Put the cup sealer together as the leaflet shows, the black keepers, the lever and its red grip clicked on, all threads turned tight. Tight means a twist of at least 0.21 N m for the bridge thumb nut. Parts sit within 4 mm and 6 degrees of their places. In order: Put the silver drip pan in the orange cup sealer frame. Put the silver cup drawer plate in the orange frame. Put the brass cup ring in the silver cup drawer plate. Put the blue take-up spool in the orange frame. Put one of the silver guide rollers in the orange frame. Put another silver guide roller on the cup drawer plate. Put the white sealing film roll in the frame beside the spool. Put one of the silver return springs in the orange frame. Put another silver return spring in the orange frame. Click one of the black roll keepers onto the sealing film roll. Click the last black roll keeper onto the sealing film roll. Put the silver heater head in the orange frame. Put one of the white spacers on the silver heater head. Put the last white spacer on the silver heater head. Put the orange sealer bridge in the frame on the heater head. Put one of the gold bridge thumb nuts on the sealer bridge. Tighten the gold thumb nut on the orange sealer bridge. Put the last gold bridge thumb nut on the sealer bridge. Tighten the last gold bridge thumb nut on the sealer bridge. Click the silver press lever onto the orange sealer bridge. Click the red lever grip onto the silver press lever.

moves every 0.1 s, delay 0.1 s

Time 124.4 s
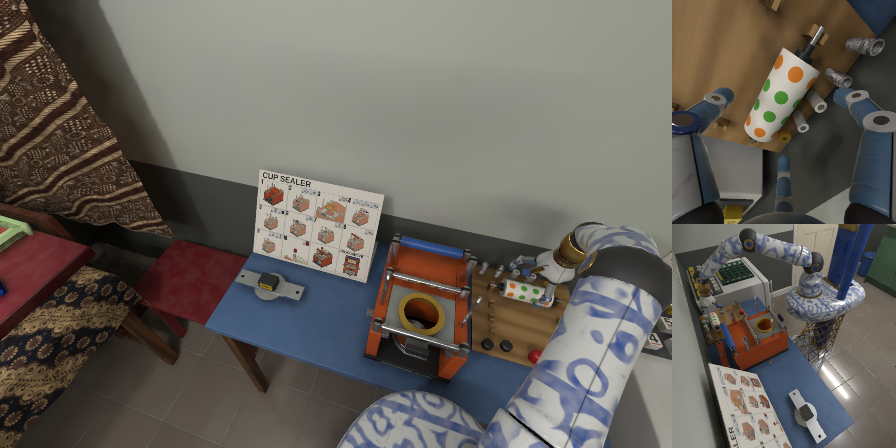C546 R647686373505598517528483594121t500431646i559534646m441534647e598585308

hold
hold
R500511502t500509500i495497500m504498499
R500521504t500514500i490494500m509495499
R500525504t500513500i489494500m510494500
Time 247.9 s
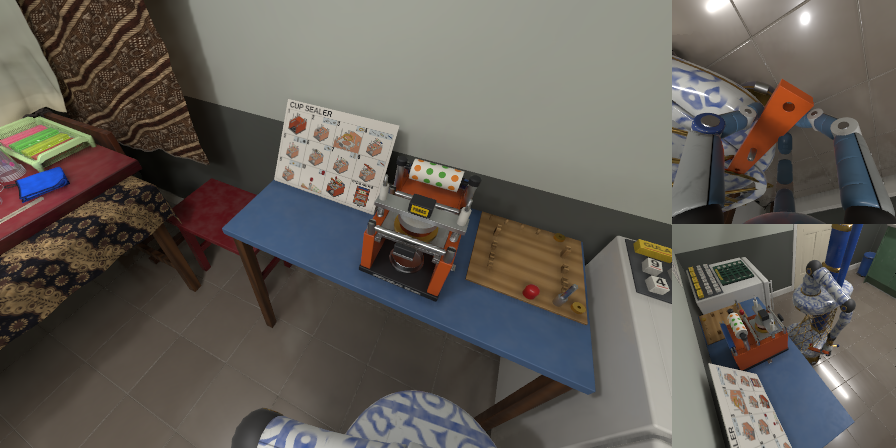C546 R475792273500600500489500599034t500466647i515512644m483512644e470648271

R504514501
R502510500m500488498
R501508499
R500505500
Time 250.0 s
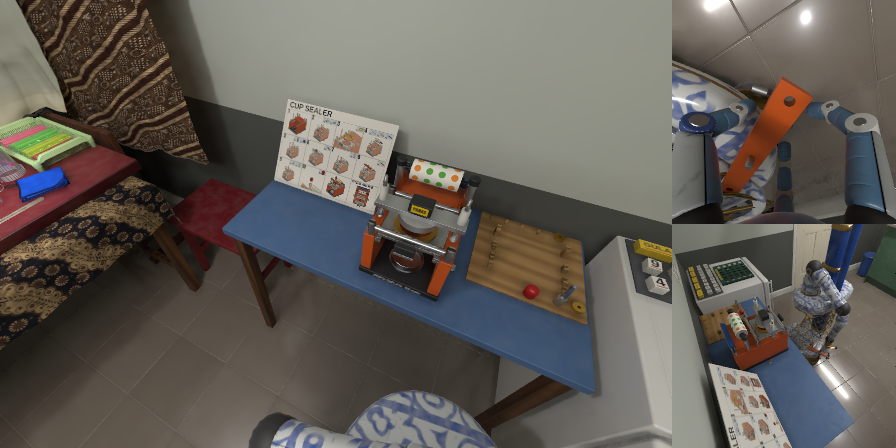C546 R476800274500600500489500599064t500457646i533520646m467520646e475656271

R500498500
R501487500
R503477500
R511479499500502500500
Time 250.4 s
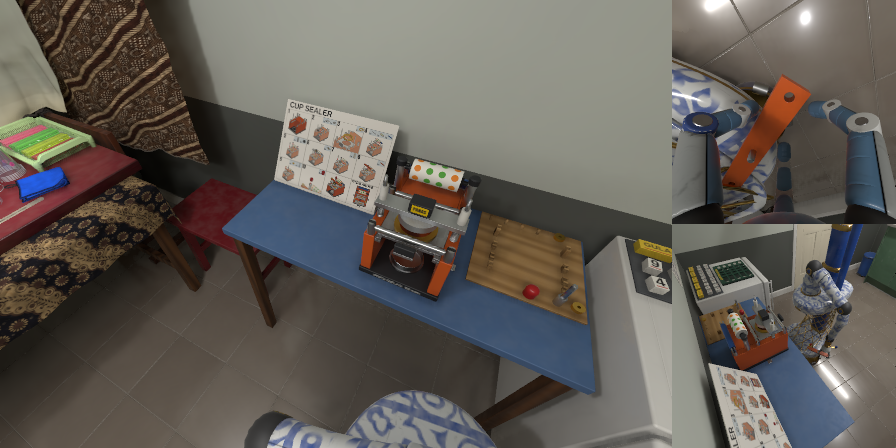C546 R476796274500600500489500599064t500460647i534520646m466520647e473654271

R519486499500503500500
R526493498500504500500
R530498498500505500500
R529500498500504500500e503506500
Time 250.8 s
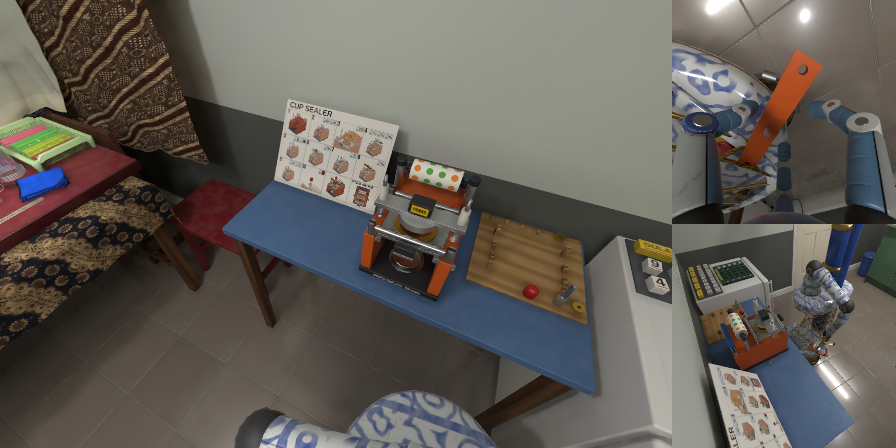C546 R484791273499600500493500600064t500460647i534520646m466520647e471648271

R523500498500503500500e503505500
R513500499500502500500e502503500
Re500501500
hold
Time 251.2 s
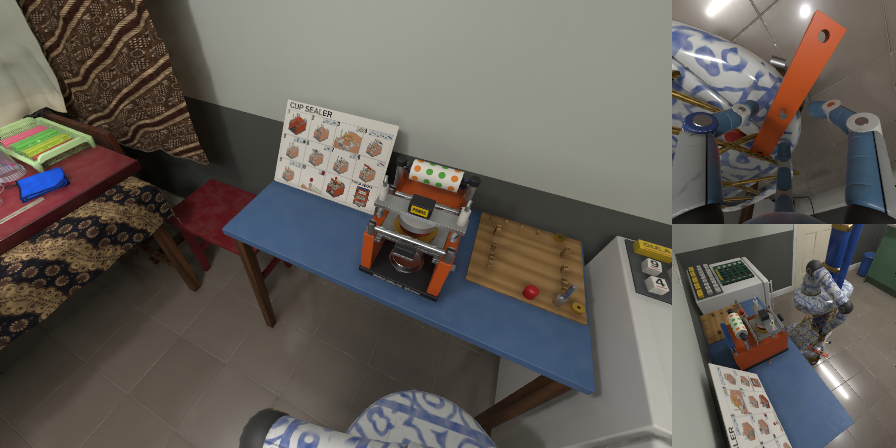C546 R493792272499600500498500600064t500460647i534520646m466520647e472651272

hold
hold
R500502499499501499500t500506500i496497501m505497500
R501504499t500511500i491495501m510494500
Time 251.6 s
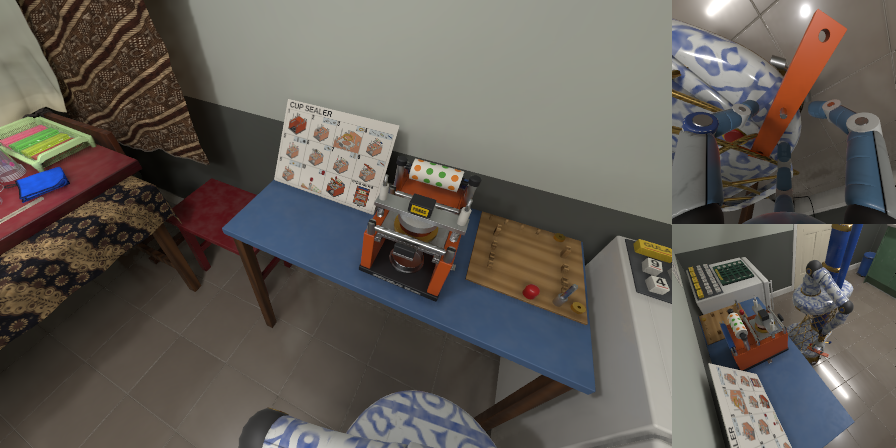C546 R493791272499600500498500600063t500460647i534520646m466520647e472650272

R501506499t500512500i490494500m510494500
R501507499t500512500i489494500m510494500
R500508500t500512500i489493500m510494500
R499508500t500512500i489494500m511494500
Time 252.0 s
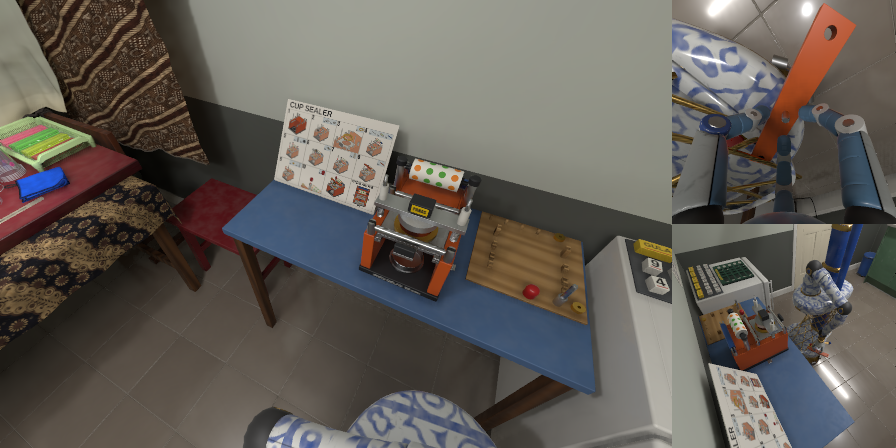C546 R494794272500600499499501600039t500473647i524514647m476514647e473653272

R500506500t500511500i490494500m511494500
R500504500t500504499i495497498m505497498
Rt500508496i489494494m510494494
R500502500t500512494i484491491m515491491
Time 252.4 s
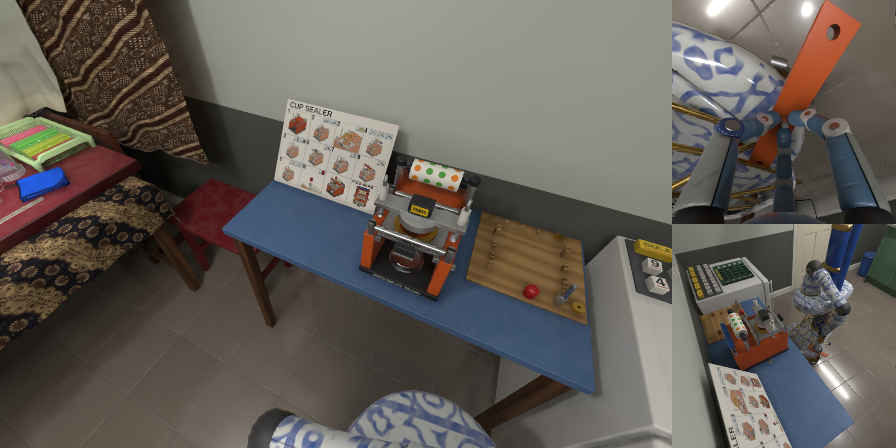C546 R494797272500600499499501600012t500486646i512507646m488507646e474655273

Rt500510496i486492493m512493494
Rt500509496i487492493
Rt500510495i486491492m511494494
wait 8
R499500500
R495498499
R493494499
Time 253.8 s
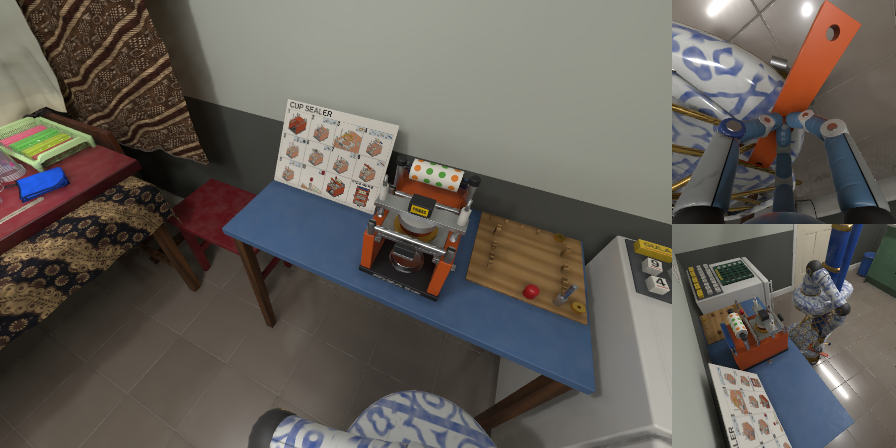C546 R494797272500600499499501600005t500490645i510506645m492504644e474655273

R494489500
R497485500
R498484500
R498488500e494490496
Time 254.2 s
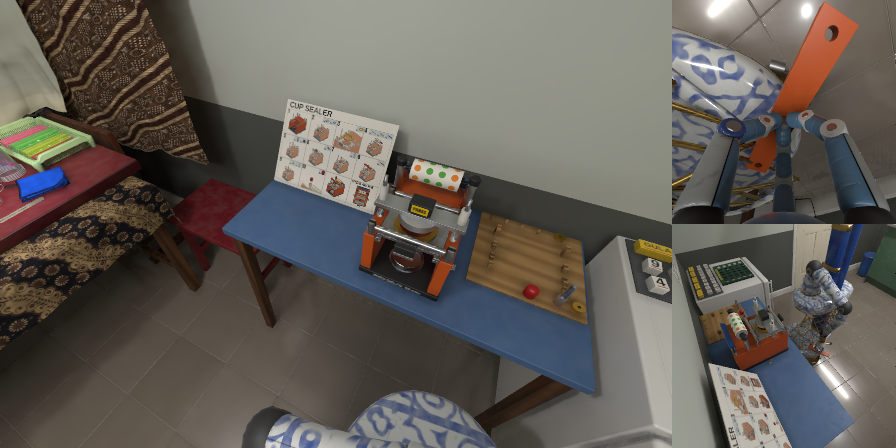C546 R491793272500600499499501600005t500489645i509506646m492504644e472651273

R499494500i486490491m512495493e497496495
Re499499498
hold
hold
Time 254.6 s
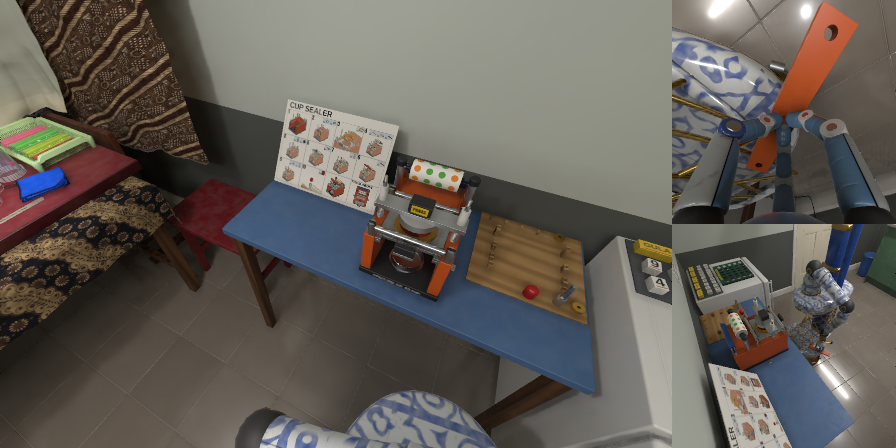C546 R491790272500600499499501600005t500489645i510506646m492504644e471648271

hold
hold
hold
R488489506
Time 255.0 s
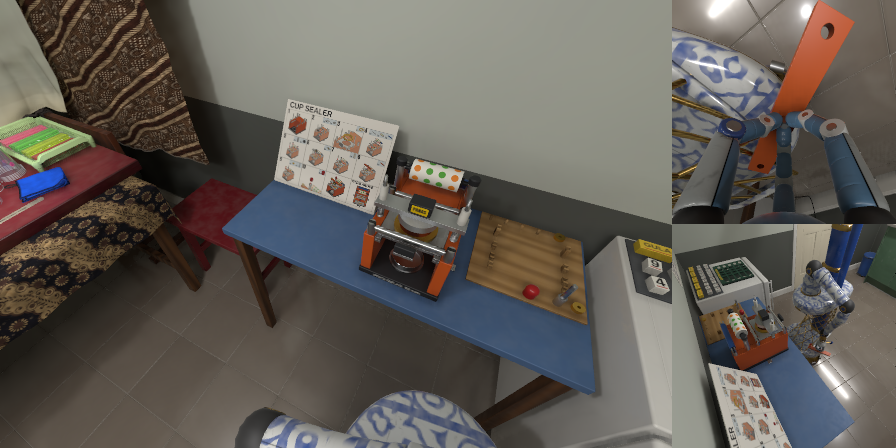C546 R491790272500600499499501600005t500489645i510505646m492504644e471648271

R476478512
R470473515
R469472516
R470470516
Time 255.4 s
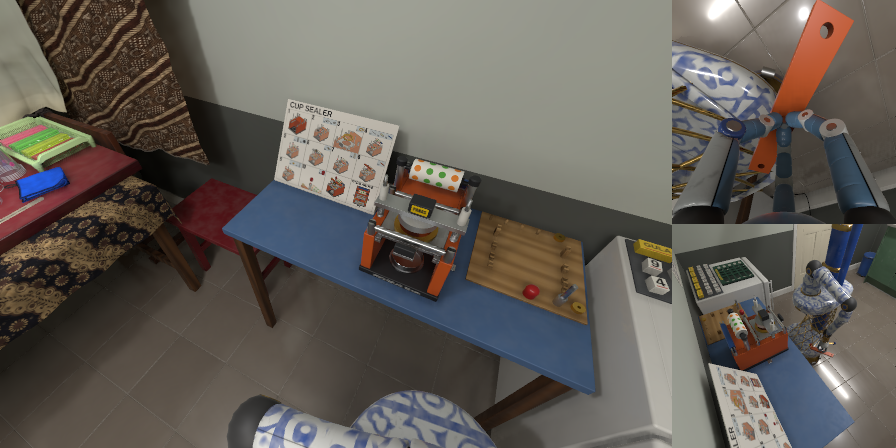C546 R484784275500600499499501600005t500489645i510505646m492504644e469640275

R473468516
R476465516500501500500
R479462517
R484457518500502500500
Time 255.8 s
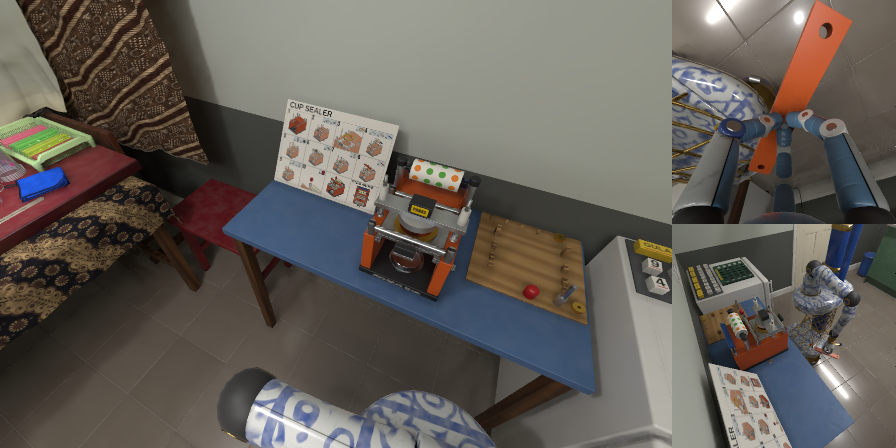C546 R470769283500600500500500600005t500489645i510505646m492504644e468625281

R488452518
R493450518500502500500
R497450517500503500500i485491490m510495494
R499450517500503499500
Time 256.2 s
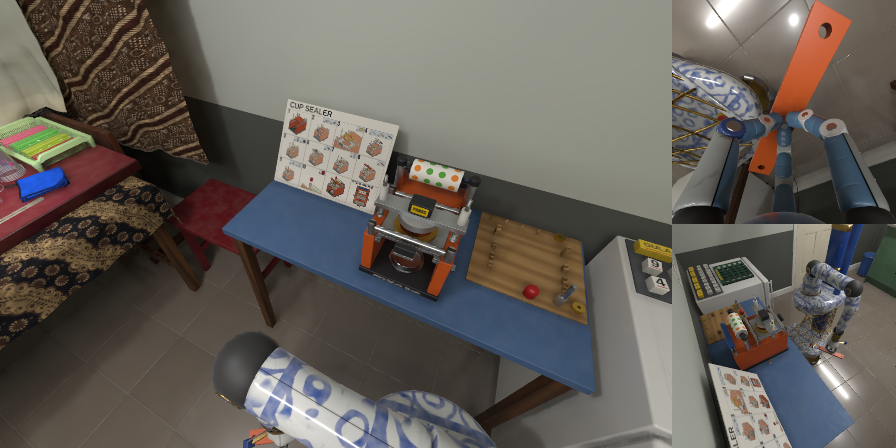C546 R465751290499600500502500600005t500489645i510505646m492504644e471604288

R500449518500503499500
R500449517500503500500
R499449517499503500500
R499449517499503499500
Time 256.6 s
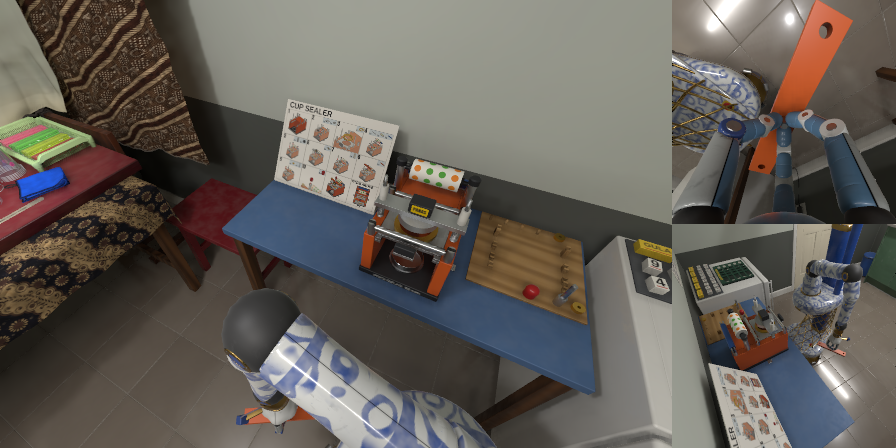C546 R464726299499600501507499600005t500489645i510505646m492504644e479583292

R500450518500503499500e533462508
R500450517500503500500e534464506
R499449518499503500500
R499449517499503500500
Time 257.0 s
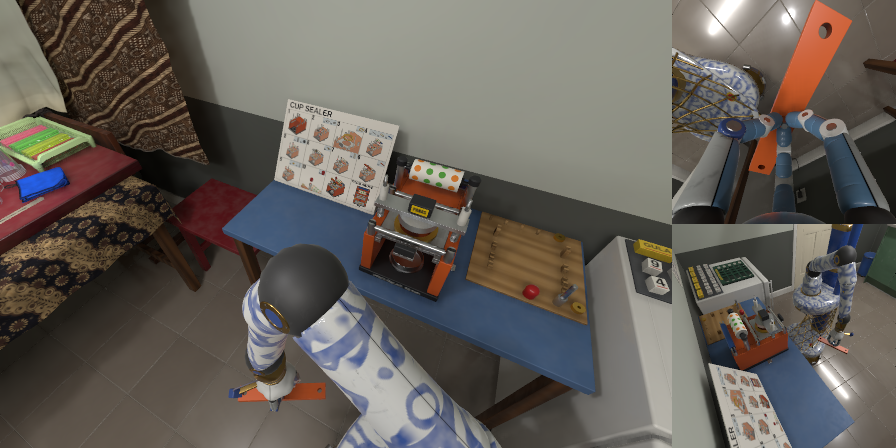C546 R464704306499600501511499599005t500489645i510505646m492504644e493566295

R499450517500504500500
R500450518500504499500
R500451520499503499500
R501452524499503500500
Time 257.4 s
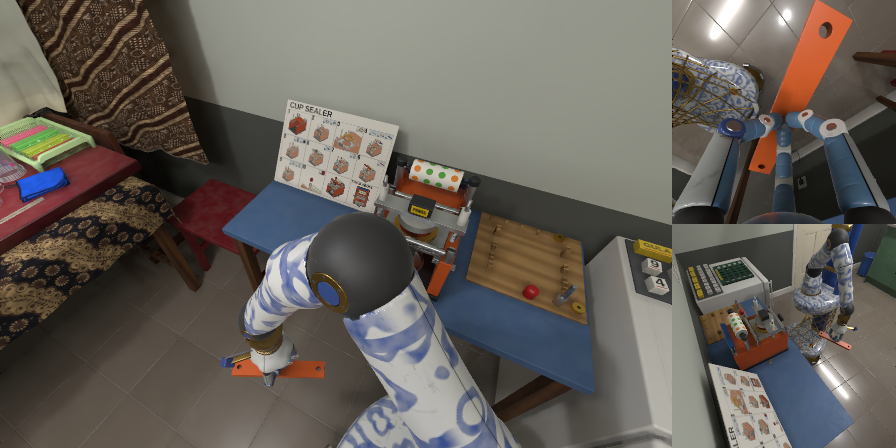C546 R464685313499600501516499599005t500489645i510505646m492504644e507553292

R503455527500504500500
R505459533500505500500
R506464538500505500500
R509471543500506500500
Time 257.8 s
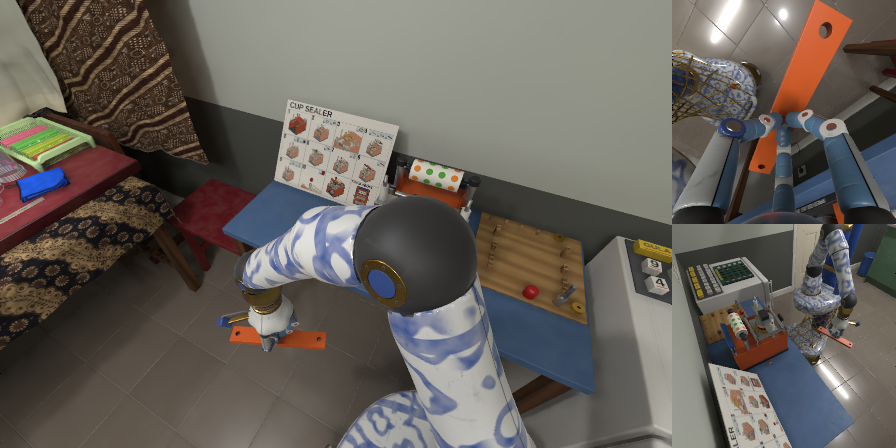C546 R466662326500600500522500597005t500489645i510505646m492504644e517546290

R511478546500506500500
R513485548500506500500
R514490550500506499500
R515496551500506499500
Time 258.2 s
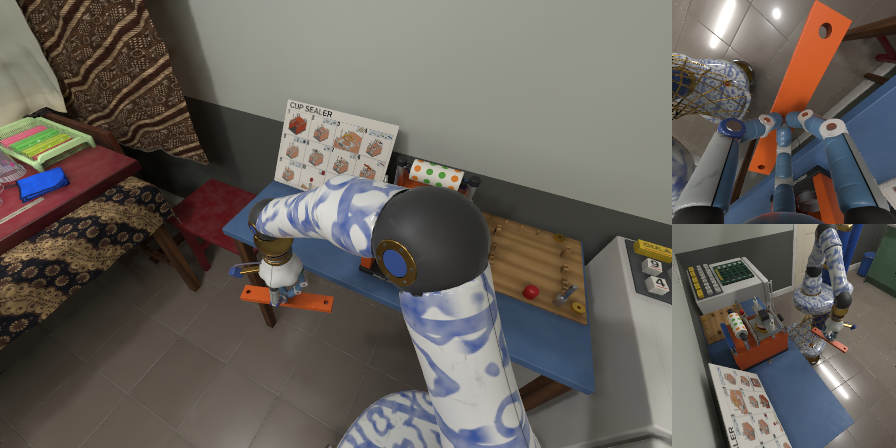C546 R470652345499600500531500595005t500489645i510505646m492504644e520548295

R515500550501506500500
R516502551501506500500
R516502551501505500500
R516502551501505500500
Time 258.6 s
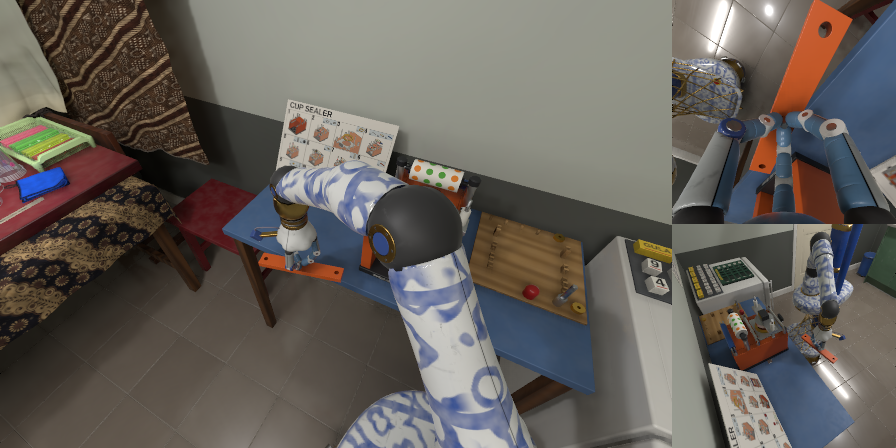C546 R477651368500600499540500592005t500489645i510505646m492504644e521558307

R516503549501506500500
R513508542501505501500
R510513533501504501500
R506517522
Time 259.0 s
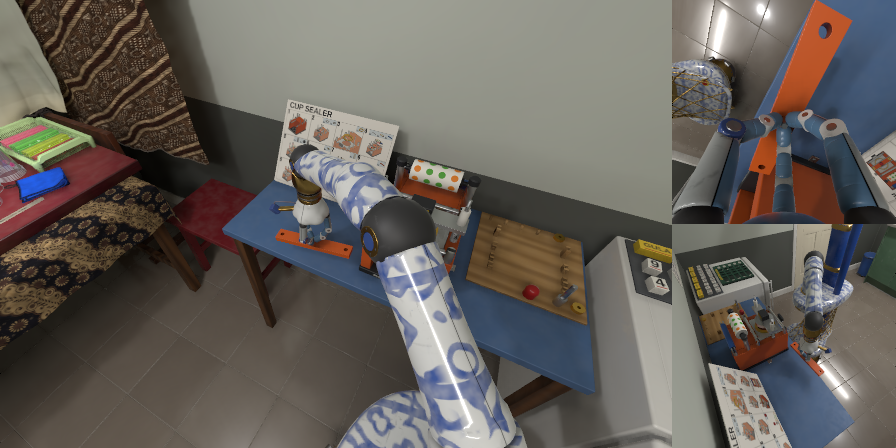C546 R484654389500600499547501588005t500489645i510505646m492504644e521573319

R503521512501501500500
R501521505
R500518501
R500511499
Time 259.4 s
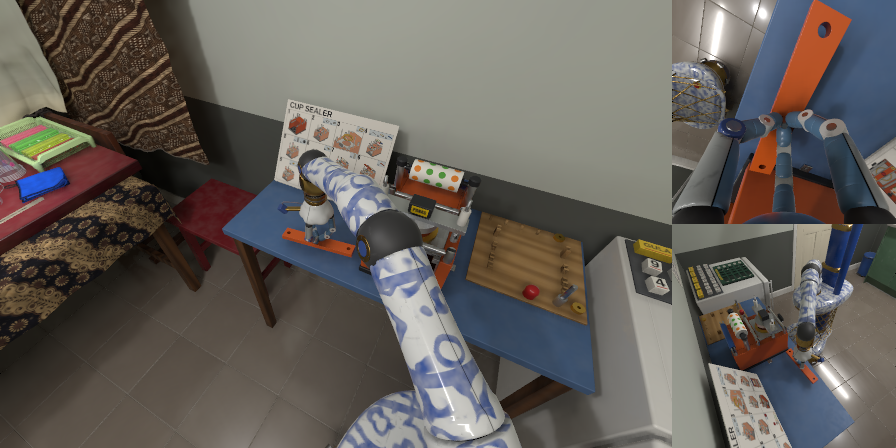C546 R486663395500600499549501587005t500489645i510505646m492504644e520583323

hold
R500498500
hold
hold
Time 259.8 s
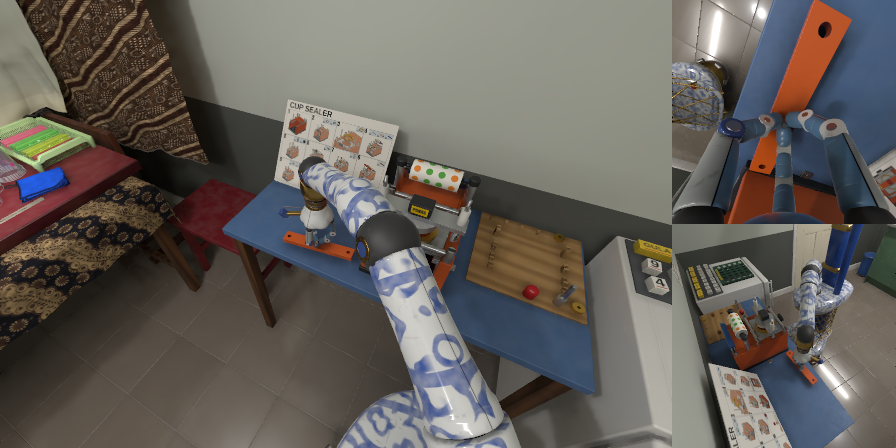C546 R486666395500600500549500587005t500489645i510505646m492504644e520584324

R500506500
R500512500t501510495i484491489
R500512500
R500507500
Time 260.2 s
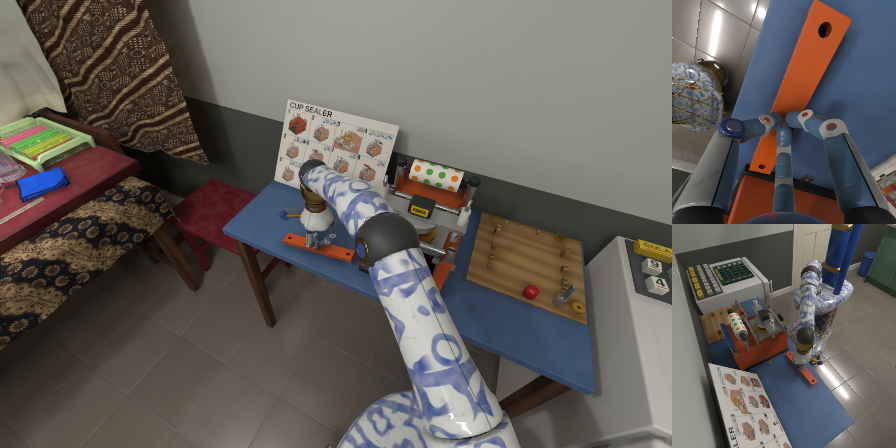C546 R486669395500600500549500587005t500489645i510505646m492504644e520585324

R500503500
hold
R500499499
hold
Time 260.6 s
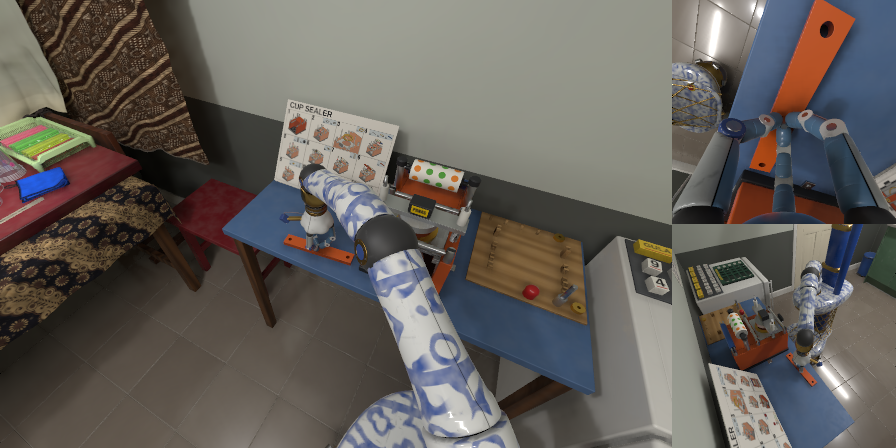C546 R486671396500600500549500587005t500489645i509505645m492504644e519587325

hold
R500499500
R500500500t501508496i489493493m507496496
Rt500503499i496497498m503499499
Rt500499500i501500500m500501500
Rt500499500i501501500m499501500
Rt500498500i501501500m498501500
Rt500498500i502501500
Rt500494500i505503500m495503500
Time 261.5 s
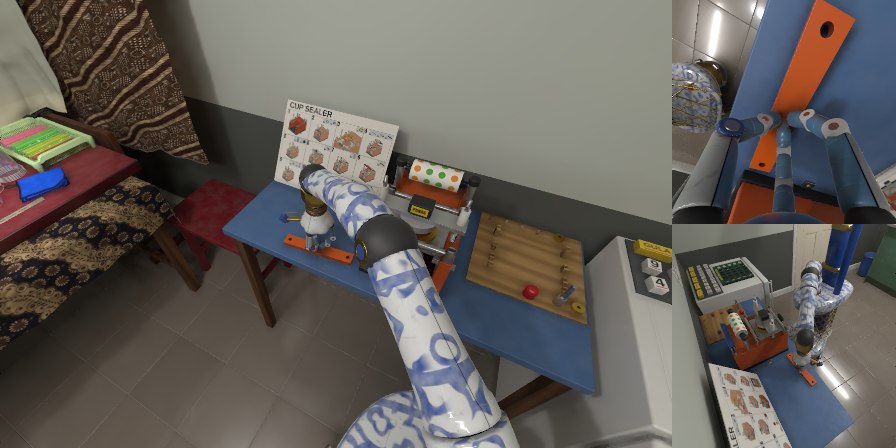C546 R485671396500600500549500587009t500487646i511507646m490506645e519586325

Rt500486500i512507500m489506501
Rt500478500i518510500m484509501
Rt500476500i519511501m482510502
Rt500482500i522513500m481512501
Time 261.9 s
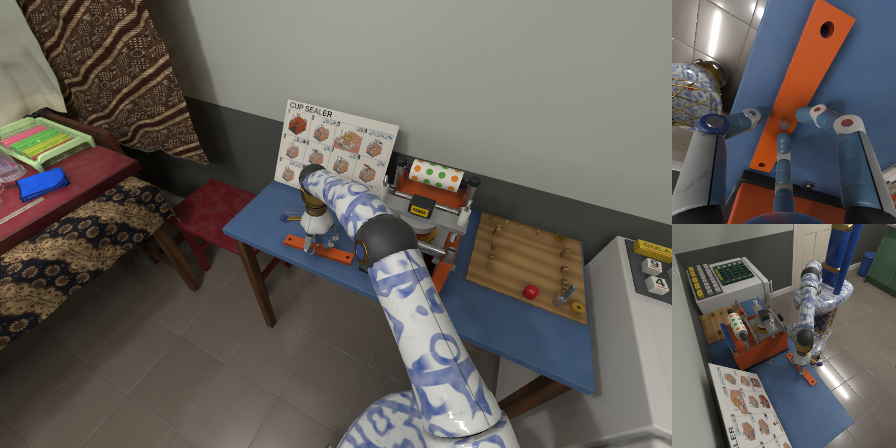C546 R485671396500600500549500587040t500469646i524514645m478512645e519587325

Rt500486501i524514499m477514500
Ri515509499m479513499
Ri503502501m483510499
Rt500499500i496498501m489506499
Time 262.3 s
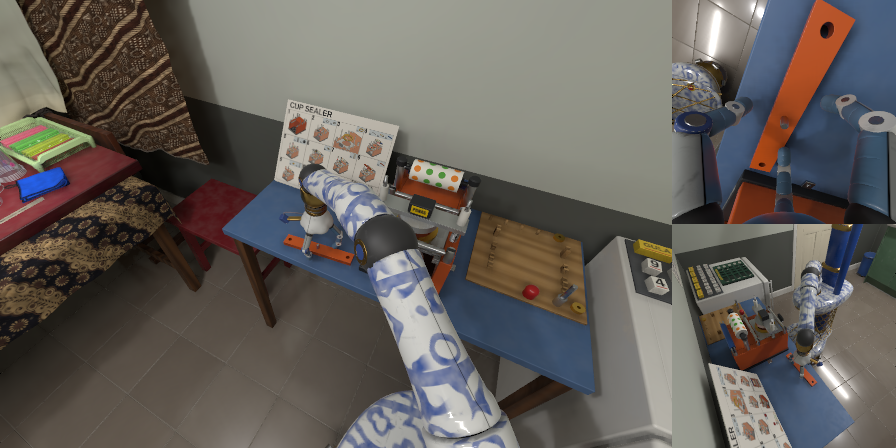C546 R485671396500600500549500587084t500452647i546527645m458525646e519587325

Ri495497501m495503500
R500499501m503498501
R501497502500496500500m508495501
R502495503501492500500m509495501
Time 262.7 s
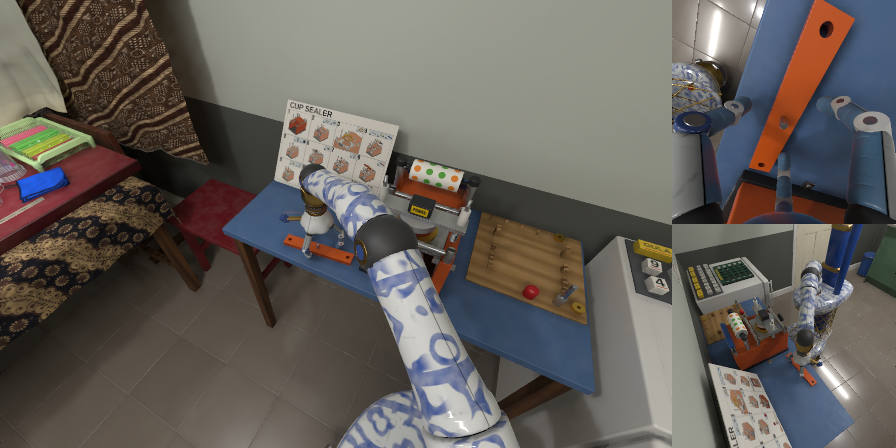C546 R485671396500600500549500587089t500451647i543525647m449530645e519587325

R502494504501490500500
R502495504500490499500
R501498502500494499500
Rm501499500
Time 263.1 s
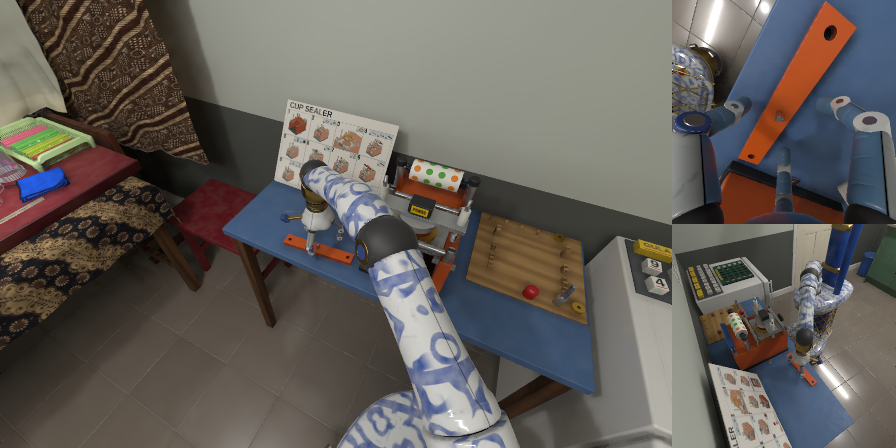C546 R486669397501600500535499594082t500451647i542525647m457525646e520588325

hold
hold
hold
R501509500t500506500i495497500m505497500
R501517501500501501500t500511500i490494500m510494500
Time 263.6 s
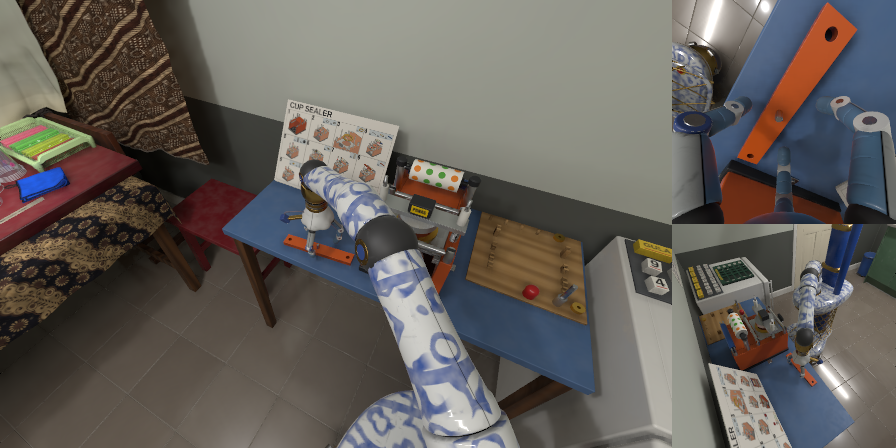C546 R486669397501600501535499594082t500451647i542525647m458524646e520587325

R500514501t500512500i490494500m510494500
R500506500t500512500i490494500m510494500
Rt500512500i489494500m510494500
Rt500512500i489494500m510494500
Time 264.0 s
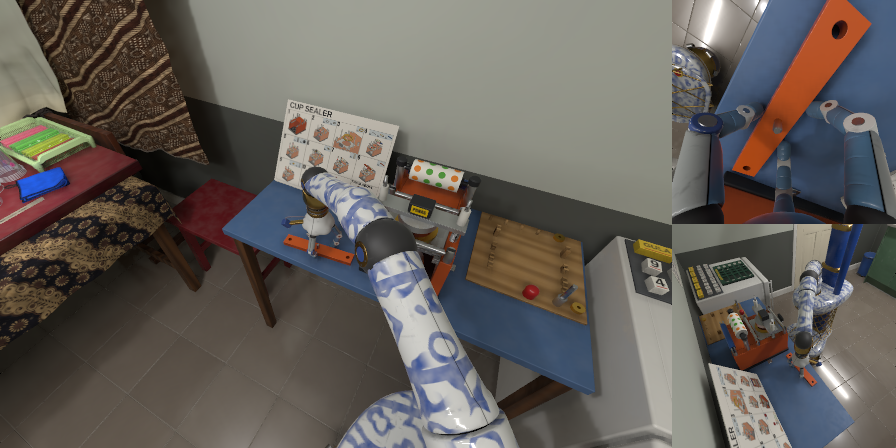C546 R486674398500600500536500593057t500464647i532518647m468519647e520590326

Rt500500499i489494500
Ri489492500m498500500
Rt500508498i496495498m504496498
Rt500517496i493494495m510493495
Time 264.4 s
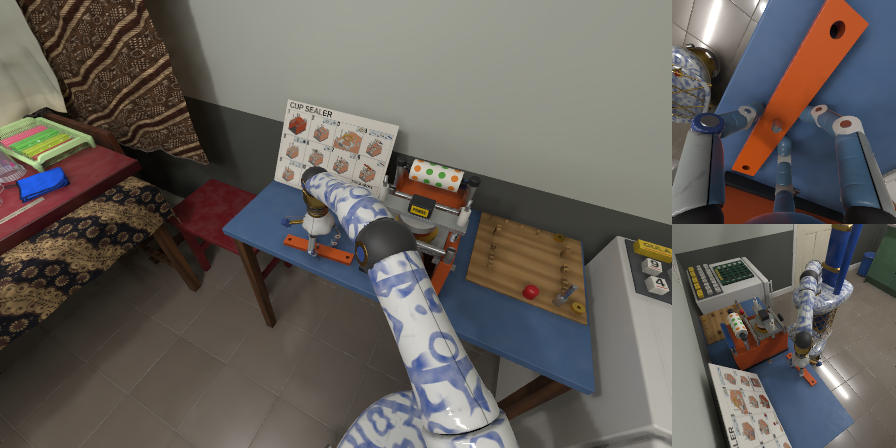C546 R486674398500600501536499593045t500466647i522515648m474516647e520590326

Rt500520494i485489490m518489492
Rt500519493i484487490
Ri487487492m511488494
Ri493487495m506488496
